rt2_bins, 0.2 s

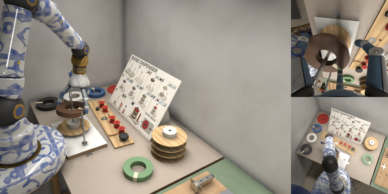R 346 195 124, -15 -8 -99, 90 -43 -11, 128, tips 0 -86 145, 45 27 149, -66 40 146. Base. Camera 55 -776 676, 50 74 -46, 84 -54 4

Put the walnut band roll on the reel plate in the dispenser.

0 128 128 103 128 128 128 52 128 128 128 128 128 128 128 128 128 128 128 128
